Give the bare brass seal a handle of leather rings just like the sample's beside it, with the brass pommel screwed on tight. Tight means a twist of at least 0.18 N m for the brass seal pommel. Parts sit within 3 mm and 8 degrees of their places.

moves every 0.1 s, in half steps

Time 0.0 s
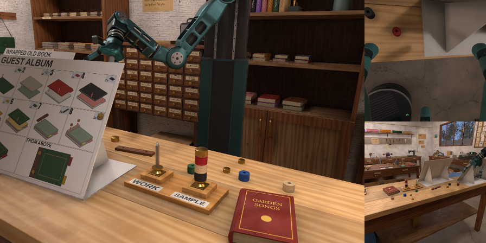C516 R422541522462590479452500588148t500416653i573542653m427542653e490523567

hold
R507506505t500506500i495497500m505497500
R518514514498502502500t500512500i490494500m510494500
R534526524497504505500t500511500i490494500m510494500
R545536532497504506500t500509500i491495500m509495500
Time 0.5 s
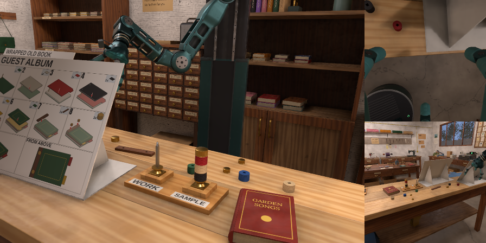C516 R427546526460589478454501589128t500428653i562536653m438536653e495527569

R556544541497504506500t500506500i491495500m509495500
R563548546497504506500t500505500i491495500m509495500
R565548548499504504500t500505500i491495500m509495500
R567546545501504504500t500507500i491495500m509495500
R563544544501504504500t500508500i491495500m509495500
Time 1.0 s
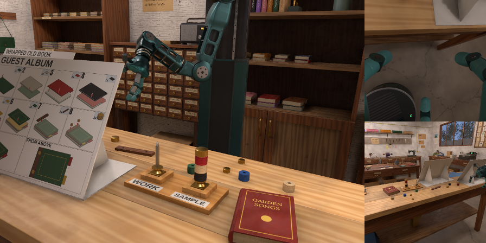C516 R444558538454586479457500590101t500438653i549528653m451528653e518537578

R556538539t500508500i490494500m510494500
R545530530500502502500t500508500i490494500m510494500
R531522522t500508500i490494500m510494500
R518514512500502500500t500508500i489494500m511494500
Rt500509500i495497500m505497500
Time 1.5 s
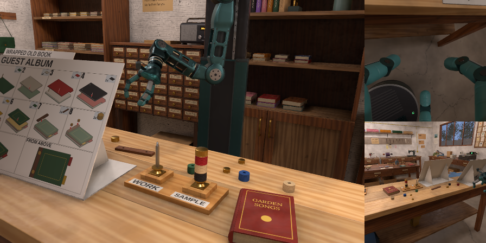C516 R453564544453585479459499591070t500450653i534520653m466520653e533540581

Rt500512500i495497500m505497500
Rt500512500
Rt500505499i491495498m509495498
Rt500501500i499499500m501499500
Rt500505499i496498499m504498499 B503500500
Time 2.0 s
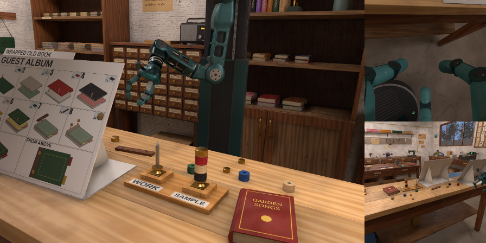C516 R453564544453586479459499591053t500461653i528516652m472516652e533540581

Rt500504500i503502500m497502500 B512500500
Ri502501500m498501500 B524500500
B535500500
B545500500
B553500500
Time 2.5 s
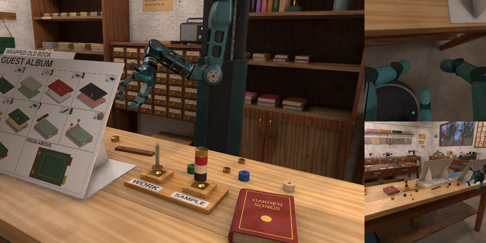C516 R448564528453586479459500591053t500465652i530517652m470517652e529540568

B560500501
R500500500 B563500501
B566500500
B564500500
B562500500
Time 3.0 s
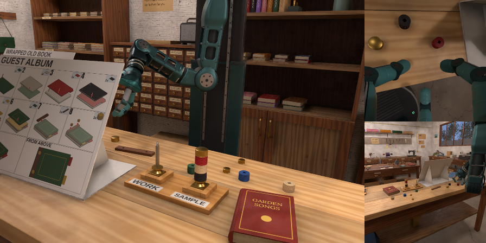C516 R440564498453586479459499591053t500465652i530517652m470517652e520540535

B556500501
B549500500
B540500500
B530500500
B519500500
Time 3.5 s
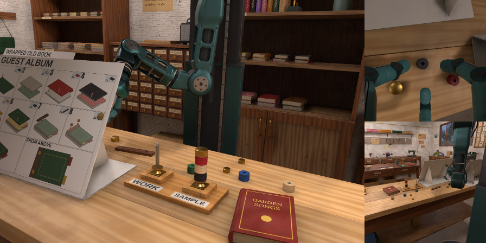C516 R432564472453586479459499591053t500465652i530517652m470517652e513540511

hold
hold
hold
hold
hold
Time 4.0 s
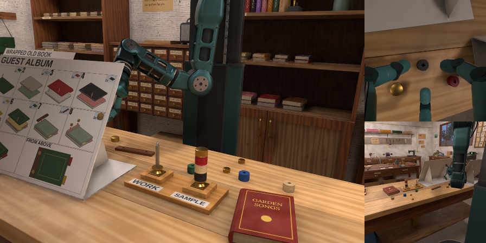C516 R432564473453586479459500591053t500465652i530517652m470517652e513540509

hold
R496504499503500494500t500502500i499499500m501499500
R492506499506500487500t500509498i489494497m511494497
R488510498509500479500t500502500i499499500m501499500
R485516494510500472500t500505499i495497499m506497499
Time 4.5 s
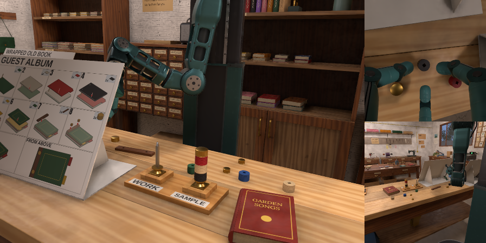C516 R431566472463592484459500591042t500470652i525515651m475515651e506539508

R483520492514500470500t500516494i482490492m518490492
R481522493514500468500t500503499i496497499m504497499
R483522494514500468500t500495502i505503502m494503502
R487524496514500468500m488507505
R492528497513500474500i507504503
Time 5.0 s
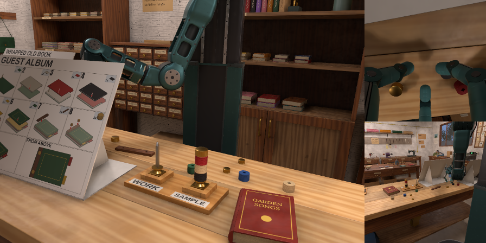C516 R427573471492600497459500591041t500471652i524514651m475514652e488534503

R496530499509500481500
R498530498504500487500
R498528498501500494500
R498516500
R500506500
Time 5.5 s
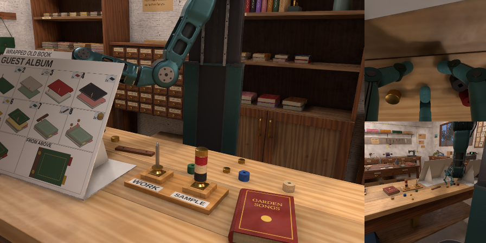C516 R427579470500600500458500591043t500470652i526515652m474515652e483532502

hold
hold
R500482502501500504500t500502500i498499500m502499500
R495464507499502508500t500504499i495497499m505497499
R481456523500506512500t500512496i484491494m516491494
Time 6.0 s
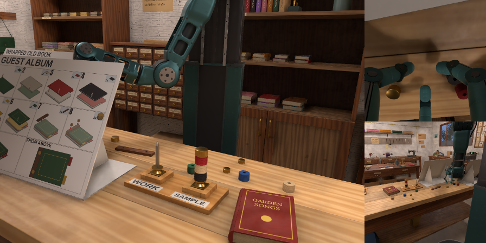C516 R426575471496600500459499591037t500473652i523513652m477513652e484532502

R469460539500512514500t500501500i499500500m501500500
R460482546503514508500
R462510544506514499500m493504503
R475526526505508493500
R491532507505502491500
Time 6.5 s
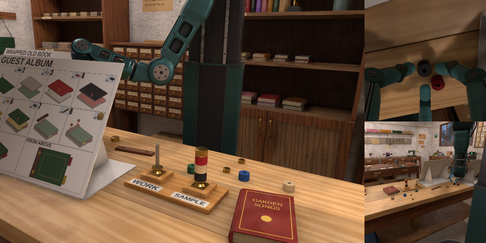C516 R417575481494600503469495595037t500473652i523513652m477513652e480531505

R498530500503500494500
R502526500
R502514500500500498500
hold
hold
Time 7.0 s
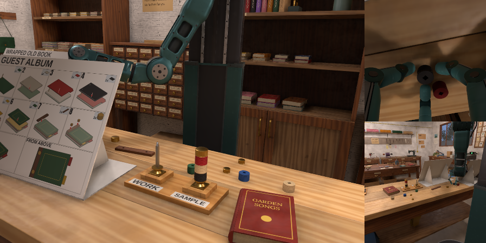C516 R418579481497600504469495595037t500473652i523513652m477514652e478530504

R500500500t500502500i498499500m502499500
Rt500504500i496498500m504498500
hold
Rt500504500i496498500m504498500
Rt500504500i496498500m504498500
Rt500504500i496498500m504498500
